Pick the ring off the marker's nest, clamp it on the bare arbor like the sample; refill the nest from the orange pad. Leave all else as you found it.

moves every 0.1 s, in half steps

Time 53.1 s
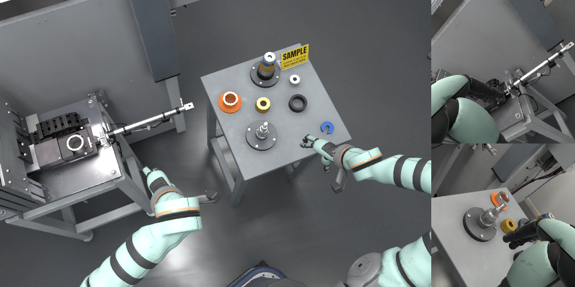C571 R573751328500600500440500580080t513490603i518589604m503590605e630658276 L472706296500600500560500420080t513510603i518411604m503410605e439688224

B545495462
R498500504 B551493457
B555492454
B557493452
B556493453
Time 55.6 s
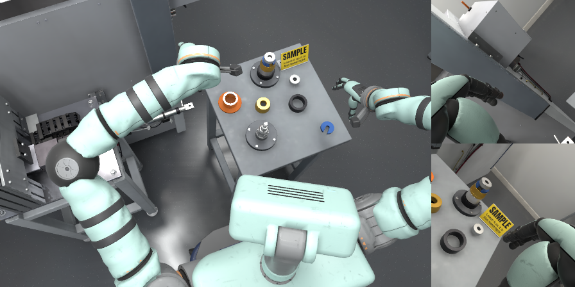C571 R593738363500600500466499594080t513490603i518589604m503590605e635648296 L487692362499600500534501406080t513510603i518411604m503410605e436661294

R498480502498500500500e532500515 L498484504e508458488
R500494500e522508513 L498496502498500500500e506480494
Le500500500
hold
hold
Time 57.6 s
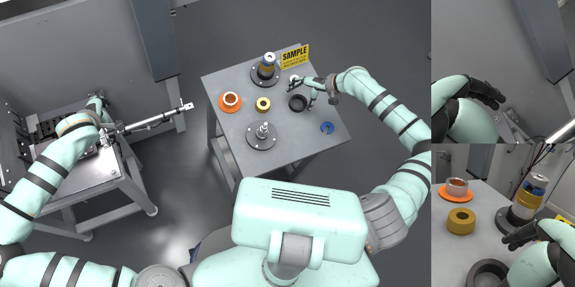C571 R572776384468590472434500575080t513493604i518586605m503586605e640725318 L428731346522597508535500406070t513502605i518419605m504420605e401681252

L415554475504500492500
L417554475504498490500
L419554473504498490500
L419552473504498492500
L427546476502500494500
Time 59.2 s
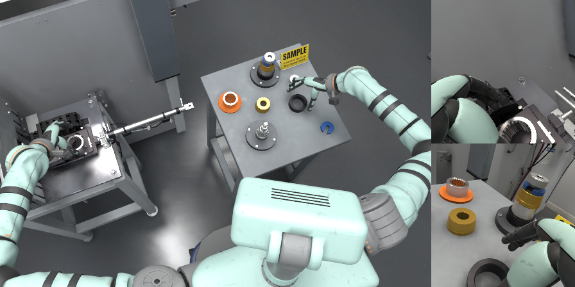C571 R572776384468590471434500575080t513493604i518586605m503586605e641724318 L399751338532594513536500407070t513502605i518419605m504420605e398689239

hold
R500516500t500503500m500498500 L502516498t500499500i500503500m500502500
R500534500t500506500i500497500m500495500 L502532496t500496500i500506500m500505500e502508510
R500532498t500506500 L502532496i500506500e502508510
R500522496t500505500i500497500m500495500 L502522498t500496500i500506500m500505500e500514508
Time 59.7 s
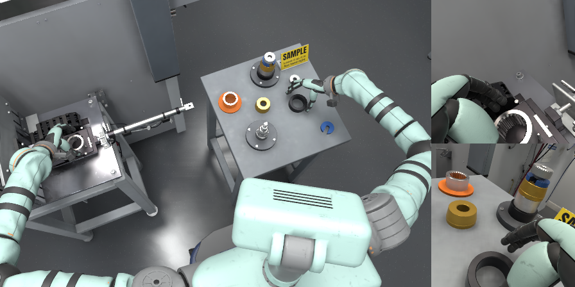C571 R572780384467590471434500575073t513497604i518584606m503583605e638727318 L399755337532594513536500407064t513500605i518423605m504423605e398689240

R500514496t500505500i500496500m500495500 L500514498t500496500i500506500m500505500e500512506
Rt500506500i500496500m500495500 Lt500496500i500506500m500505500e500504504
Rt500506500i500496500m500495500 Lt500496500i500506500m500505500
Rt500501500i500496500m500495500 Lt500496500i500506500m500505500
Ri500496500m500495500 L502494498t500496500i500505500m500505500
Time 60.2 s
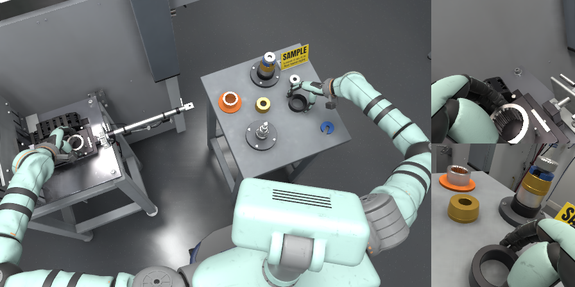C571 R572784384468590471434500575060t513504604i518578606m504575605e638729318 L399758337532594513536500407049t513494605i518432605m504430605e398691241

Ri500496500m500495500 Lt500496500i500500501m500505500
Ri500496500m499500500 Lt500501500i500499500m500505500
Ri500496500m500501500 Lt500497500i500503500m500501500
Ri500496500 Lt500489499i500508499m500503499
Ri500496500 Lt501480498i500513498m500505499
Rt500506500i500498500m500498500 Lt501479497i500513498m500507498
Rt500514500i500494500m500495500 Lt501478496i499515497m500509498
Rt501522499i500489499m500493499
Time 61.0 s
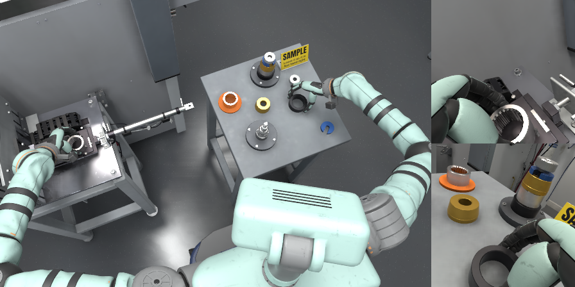C571 R572783384468590471434500575054t513505604i518571606m503572605e638729318 L400758337532594513536500407043t513491605i518435605m503434605e398691241

Rt501522498i500487499m500493499
R500494500t501522498i499485499m500491499 L500494498
R500490498 L500490498
R498476494 L500482498
R492462490500502500500i500486498 L500476496
R479450477500504500500 L500470496
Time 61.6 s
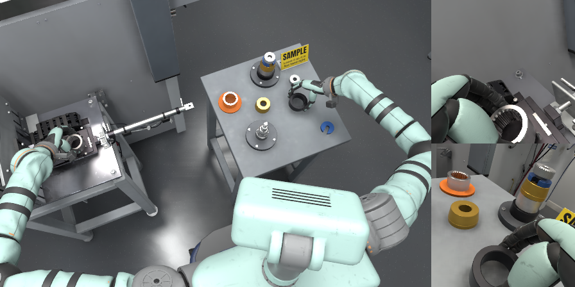C571 R571779383468590471434500575052t513506605i517570606m503572606e639726318 L399755337532594513536500407043t513491604i517435605m503434605e398690240

R465442463500506500500 L502466498
R455438455500506500500 L502466498
R449434452500508502500 L500470496
R449432452500508502500 L500478498
R450432450500506500500
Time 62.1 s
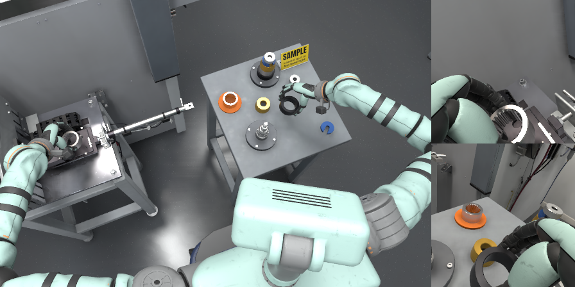C571 R558763371466590474440500580052t512506605i518569605m503572606e644715318 L399748337532594513536500407043t513491604i517435605m503434605e398687239

R450432450500508500500
R450434450500508502500
R450444450498506502500e485498518
R450460450498506502500
R459494459
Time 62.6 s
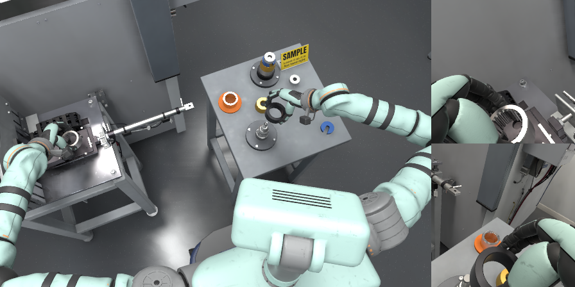C571 R544748358464590477445500584052t512506605i518569605m503572606e642711322 L399748337532594513536500407043t513491604i517435605m503434605e398687239

R471524471
R487520484
hold
R502496498 L502494496
R502496498
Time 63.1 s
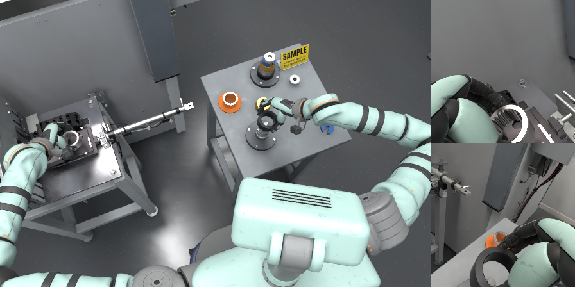C571 R540752354463590476446500584052t512506605i518569605m503572606e640716323 L399748337532594513536500407043t513491604i517435605m503434605e398687239

hold
hold
R496508500506500490500
R494522500513500482500
R496542498510500486500
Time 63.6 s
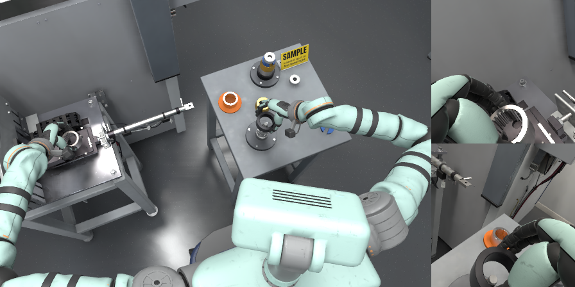C571 R539757355471594482445499584052t513506605i518569605m503572606e638718324 L399748337532594513536500407043t513491604i517435605m503434605e398687239

R500558498
R502568498
R504570498
R502556498t503521497
R500542498
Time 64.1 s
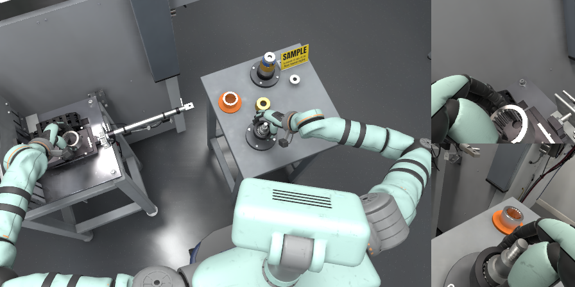C571 R539775355472594482445500584052t513506605i518569605m503571606e635729320 L399748337532594513536500407043t513491604i517435605m503434605e398687239

R502532498
R504530498
R500516498t499523498i499489499m501494499
hold
hold
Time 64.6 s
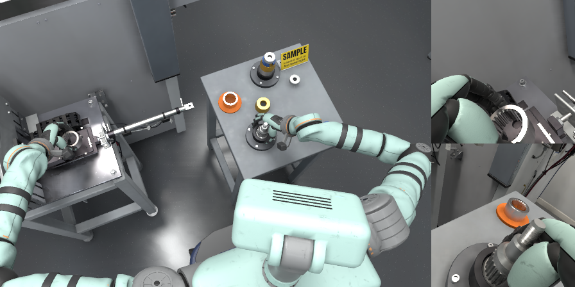C571 R539780355472594482446499584052t514505605i518569605m503571605e634733318 L399748337532594513536500407043t513491604i517435605m503434605e398687239

Rt499517499i499491499m501495499 L528496503500502500500
Rt500506500i500497500m500498500 L558496506500504500500t500479497
R502496500t500499500i501500500m500501500 L580494509500506500500
R502488500t500499500i500501500 L592494511500506500500
R500464498t500499500i500502500m500502500 L598494511500506500500
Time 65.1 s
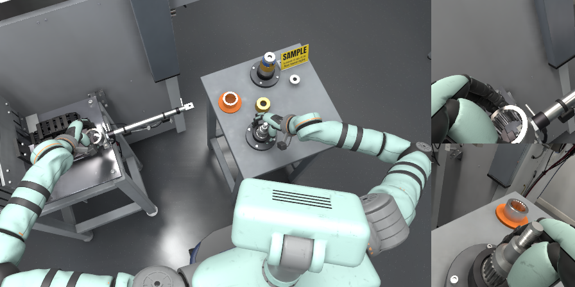C571 R539778355472594482446500584056t514503605i518570605m503572605e635732319 L418748340533594511532500405043t512491604i517436605m503434605e398687241

R500436498t500498500i500503500m500503500 L598494509500508500500
R502414498t500495500i500507500m500506500 L598494509502508498500
R502402500t499491500i500512500m500511500 L600494511502508498500
R502416508502492498500i500511500m500510500 L600496511500508500500
R501442520506482494500 L600496511500508500500t502478496e512516556
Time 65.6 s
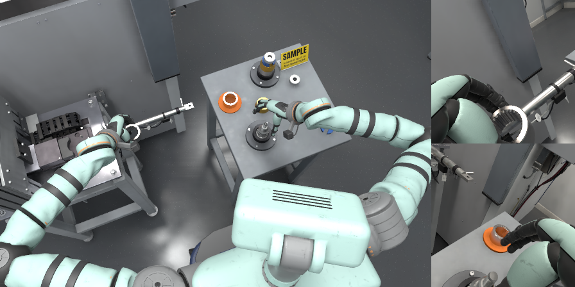C571 R539757356474595483442499582077t513494605i518583605m503583606e637719325 L445748343533594509525501403043t511491604i517436605m503434605e400691252

R501476530510476492500 L600494511500508498500
R503504536512470492500 L598494509500506498500
R505524540512468490500 L598494509500506500500
R505534540512468490500t499501500 L598494511500508500500
R505538540512468490500 L598496511500508500500
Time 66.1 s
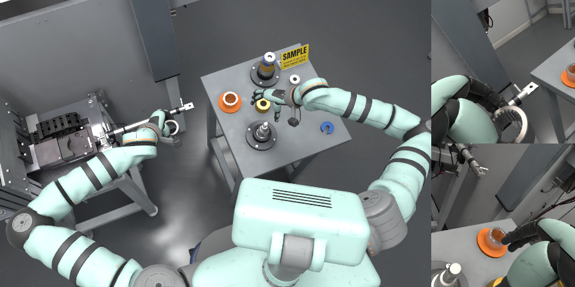C571 R540762367487598488421497561078t513494605i518584605m503584605e633717329 L472748347534594507519500402043t511491604i517436605m503434605e406697269

R503538540514468490500 L598494509502508500500t503478497
R503538538514468488500 L598494509500508500500
R503536538514468488500 L598494509500506500500
R505538538514468490500 L598496509500506500500e560510568
R505534534514472492500 L598496509502508498500e564506564
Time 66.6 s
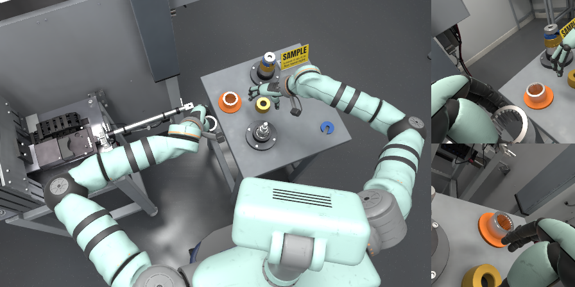C571 R542773379498600498406499534077t512494604i518584605m503584605e626722333 L500748350534594504512500401043t512491604i517436605m503434605e420701288

R501518520508484494500 L596494509502508498500
L596494509500506500500
L596494509500506500500
R500496496502500500500 L596494509502508500500
L596494509502508498500
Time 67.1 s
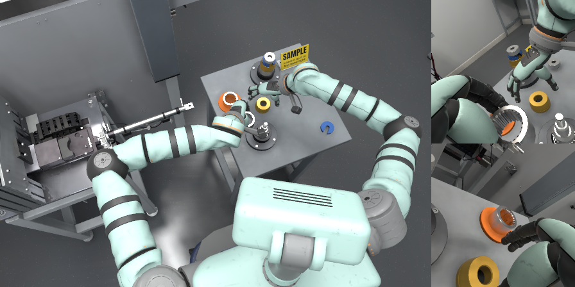C571 R542775381500600500404500530077t512494604i518584605m503584605e623723334 L524748353534594502506500400043t513491605i517436605m503434605e440703303

L590496509500506498500
L568510506500504500500
L542520503502504500500
L516514501
L502502498
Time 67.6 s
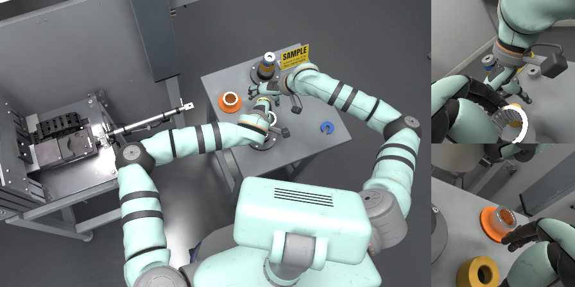C571 R542775381500600500404500530077t512494604i518584605m503584605e623723334 L541751355534594501502500400043t513491605i517436605m503435605e455706308

hold
hold
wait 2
L496496498
L494496496
hold
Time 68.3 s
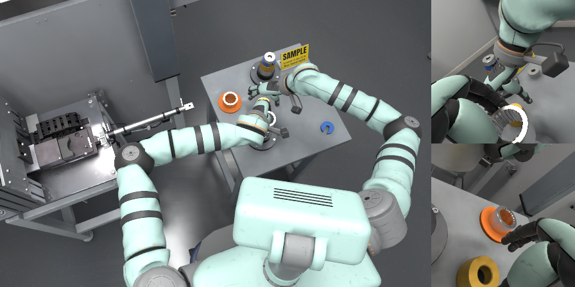C571 R542775381500600500404500530077t512494604i518584605m503584605e623723333 L540751355535594501502501400043t513491605i517436605m503435605e454706308

hold
hold
Rt500501500i500499500 L500506498498506504500
Rt500507501i500496501m500498500 L500520500496512508500
Rt500502500i500498500 L498536500496510506500
Rt500504501i500497501m500499500 L498548498e506524496
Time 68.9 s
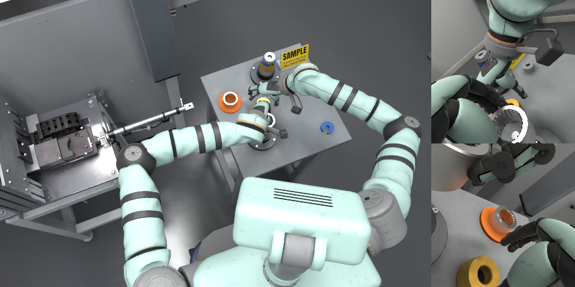C571 R542775381500600500404500530071t513498605i518582606m503583605e623723334 L540756356531595497496498400043t513491605i517436605m503435605e455708308

Rt500511501i500493501m500496500 L498548496
Rt500501500i500499500m500499500 L498538496
Rt500507500i500496500m500497500 L498528496
Rt500493499i500504499m500500499 L500516498
Rm500500499 L500510498
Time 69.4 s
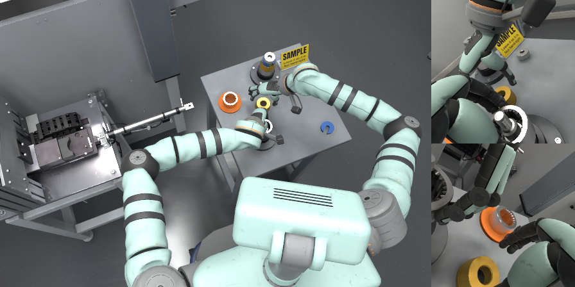C571 R542775381500600500404500530062t513504606i518578606m503580605e623723334 L540767355531595496496498400043t513491605i517436605m503435605e456714306

Rt500494499m500501500 L498508498
hold
hold
hold
L498504498
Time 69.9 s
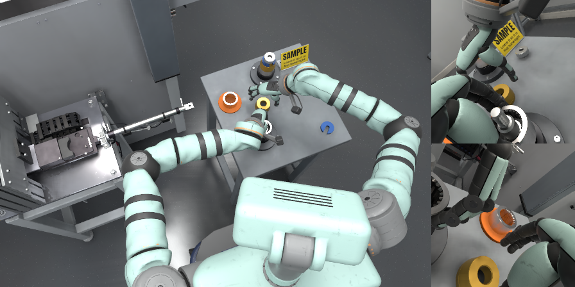C571 R542775381500600500404500530071t512498605i518581606m503581605e623723334 L540769355531595496496498400043t513491605i517436605m503435605e457715306

L498512498
L500516498
L500516498
L498510498
hold
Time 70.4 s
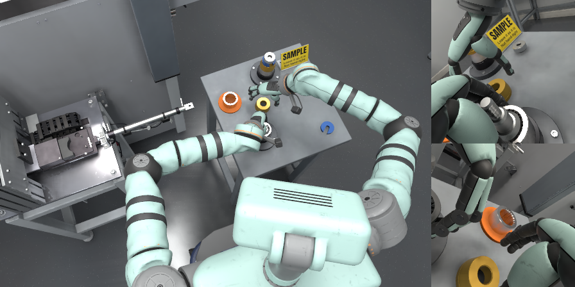C571 R542775381500600500404500530071t512498605i518581606m503581605e623723334 L540773355531595496495498400043t513491605i517436605m503435605e457718305

hold
R500520498t500502500i500498500m500497500 L498496498t501483498i500510499m500506499
R498540500t500505500i500496500m500495500 L498494498t500494500i500503500m500502500
R498540500m500495500 L498492498t500501500i500499500m500499500
R498528498t500504500i500496500m500495500 L496488498t500501500m500499500
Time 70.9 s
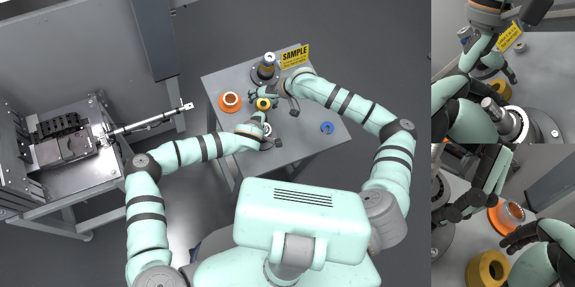C571 R542781381500600500404500530064t513501605i518578606m503578605e622727333 L540773355531595497496498400045t513492605i518435606m503434605e457718305

R500512496t500504500i500496500m500495500 L490470496t500501500i500498500m500498500
R500500496t500504500m500495500 L476452493t500502500i500498500m500497500
Rt500504500i500496500m500495500 L450450486502498500500t500505500i500493500m500493500e450464496
Rt500504500i500496500m500495500 L424456484t500509500i500488500m500488500
Rt500504500i500496500m500495500 L410460483500498502500i500488500m500489500
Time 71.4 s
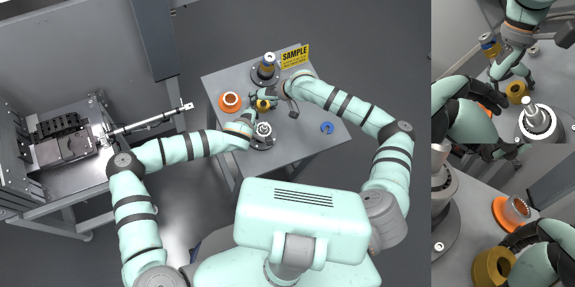C571 R542784381500600500404500530052t513507605i518572606m503570605e622728332 L530763354531595498497499400058t513498605i518428606m503427606e446711304

Rt500504500i500496500m500495500 L409462481500498502500t500504500
Rt500499500i500496500m500495500 L409460481500498500500
Ri500496500m500500499 L409460481500496500500
Ri500495500m500501500 L408460483
Rt500501500i500500499m500499500 L411462481500498500500e434458448
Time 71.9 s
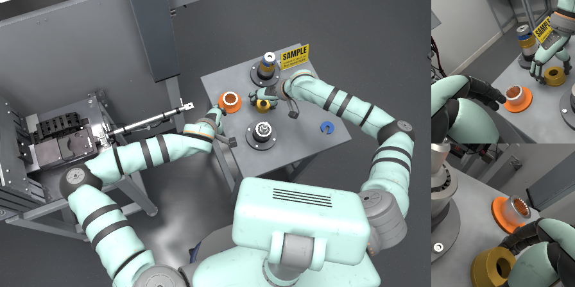C571 R542784381500600500404500530049t513506605i518568606m503567605e622728332 L507754350531595500500500400070t513502605i518420606m503420605e424703292

Rt501511499i500495499m500496499 L411460481500498502500
Rt501520498i500489499m500492499 L412460483500498502500
Rt502526496i499484498m500491498 L424466486500498500500
L440474488498498500500
Rt502526495i499483496m501489497 L466484493
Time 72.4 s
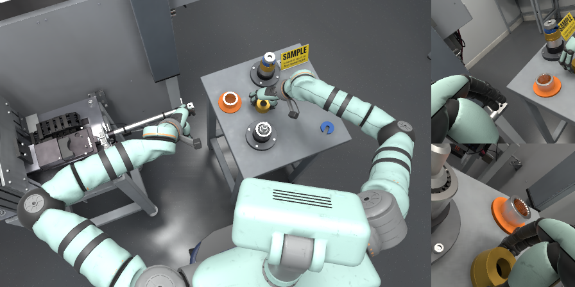C571 R542784381500600500404500530044t512509604i518566605m503566605e622728332 L483744345530595501502501400070t513502605i518420606m503420605e410693277

hold
R500496500 L500498498
R500490498m500489498 L500498498
R500476496
R500458494
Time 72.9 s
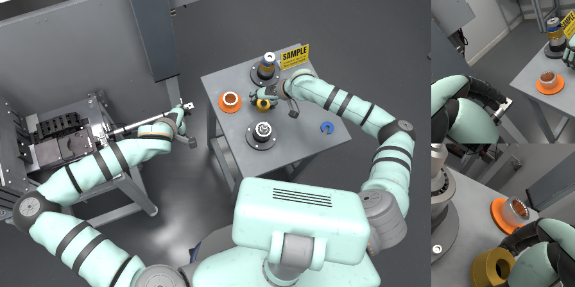C571 R542782381500600500404500530043t513509605i518565605m503565605e622727332 L482743345530595500502500400070t513502605i518420606m503420605e410692276

R500440490
R498424486
R497412480
R497412474500502500500
R497426466500514500500
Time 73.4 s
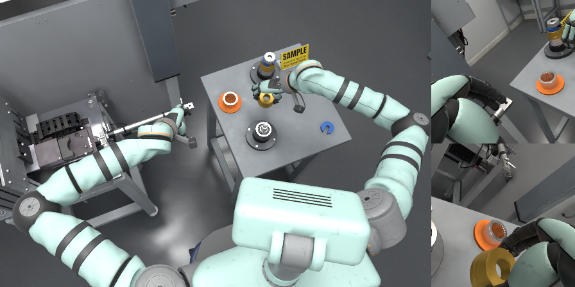C571 R541763377500600501405500530043t513509605i518565605m503565606e627717334 L482743345530595501502500400070t513502605i518420606m503420605e410692276

R495442458498526500500
R496456448498530500500
R496464442500530500500
R496470440500532500500
R494476442500530500500e500500500
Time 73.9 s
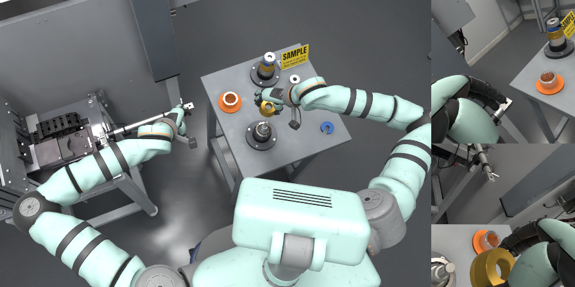C571 R540752363500600501417500556043t513509605i518565605m503565606e632709333 L482743345530595501502500400070t513502605i518420606m503420605e410692276

R494494448500520500500
R495512456498512500500
R499510472
hold
hold
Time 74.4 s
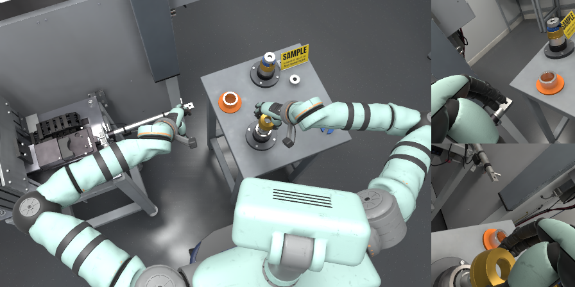C571 R540753354500600500423500564043t513509605i518565605m503565606e632712332 L482743345530595501502500400070t513502605i518420606m503420605e410692276

R498496498
R498498498
R498506500502500498500
R498516502504500498500
R498526500
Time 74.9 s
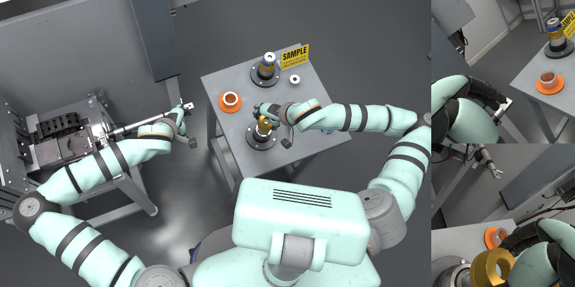C571 R539757355501600502423500564043t513509605i518565605m503565606e631714332 L482743345530595501502500400070t513502605i518420606m503420605e410692276

R500530498502500498500t500527495i499485497
R500528498
R500524498
R500520498
R500520496
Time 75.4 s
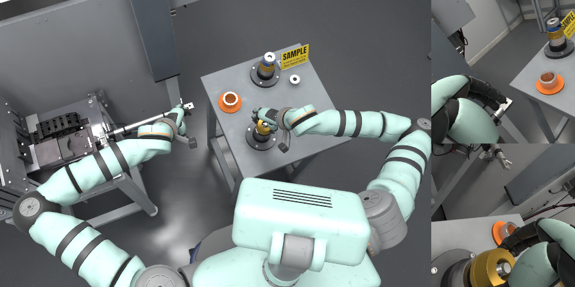C571 R539765355502600502423500564043t512508605i518565605m503565606e630719330 L482743345530595501502500400070t513502605i518420606m503420605e410692276

R500518496
R500520500
R500508500
R500500498
hold
hold
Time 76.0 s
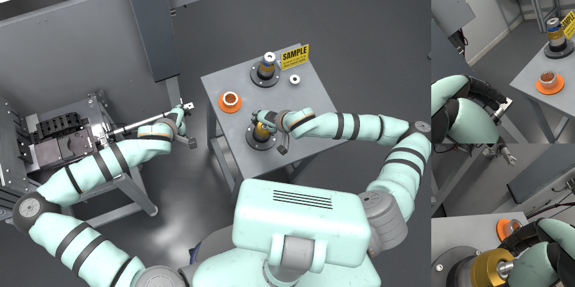C571 R539768355502600502423500564043t512508605i518564605m503565606e630722329 L482743345530595501502500400070t513502605i518420606m503420605e410692276

Rt501514499i500493499m501495499
R500498500t500501500i500500501m500499500
R500496500t500499500i500501500m500501500
R500490498t500499500i500502500m500502500
R500468498t500499500i500502500m500503500
R504444498t500498500i500503500m500503500
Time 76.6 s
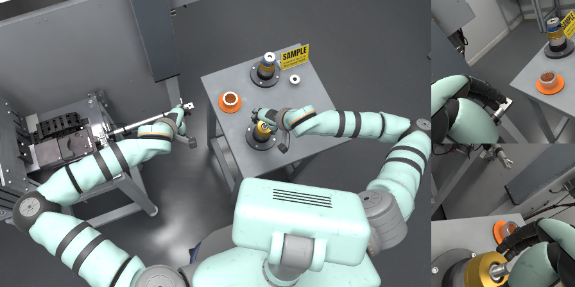C571 R539764355502600502423500564049t512506605i518567606m503567606e630720330 L482743345530595501502500400070t513502605i518420606m503420605e410692276

R520434499500498500500t500494500i500509500m500510500
R540440501498496500500t500493500i500511500m500511500
R566474506498492500500t500495500
R586510509500488502500t500498500
R592526509500488502500
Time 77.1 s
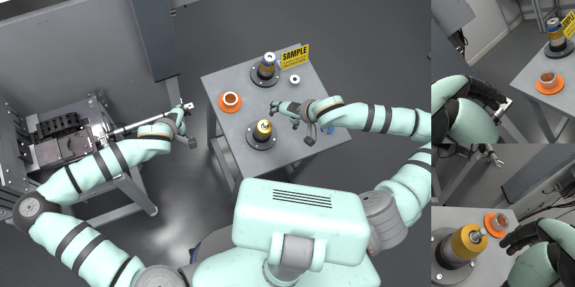C571 R555757357501600502419500558066t512499605i518578606m503578606e643704323 L482743345530595501502500400070t513502605i518420606m503420605e410692276

R592530511498488500500t501501500
R590532511498488500500
R590532509498488500500
R590530509498488500500
R590530509500490500500
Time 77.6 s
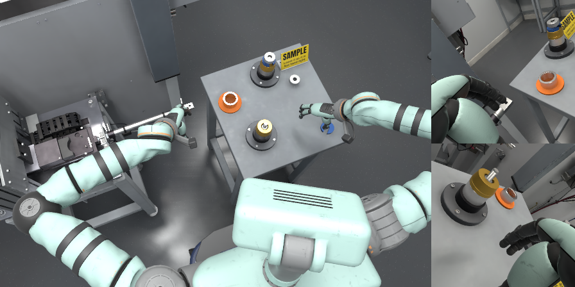C571 R581767360500600500413500549065t513500605i518578606m503578606e652688311 L482743345530595501502500400070t513502605i518420606m503420605e410692276

R590532509500490500500
R582536509500488500500
R550544506
R520548501
R506530498
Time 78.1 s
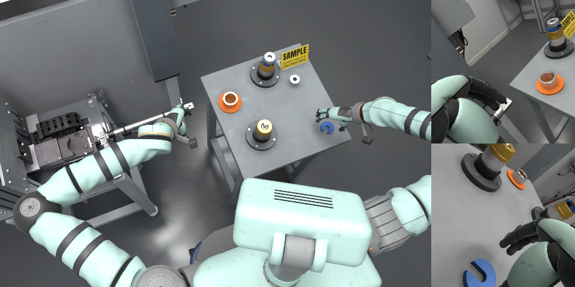C571 R595779362499600500410500544065t513500605i518578606m503578606e654691308 L482743345530595501502500400070t513502605i518420606m503420605e410692276

R500508496
hold
hold
hold
hold
R500510500t500504500i500496500m501496500
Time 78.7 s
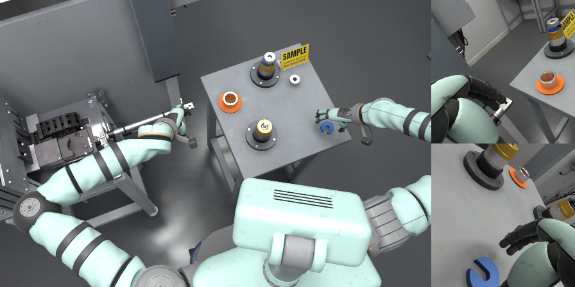C571 R595779362500600500410500544065t513500605i518578606m503578606e654692308 L482743345530595501502500400070t513502605i518420606m503420605e410692276

R500522502
R498522500i500496500m500496500
R500516498t500504500i500496500m500495500
Rt500504500i500496500m500495500
R500500498i500496500m500495500
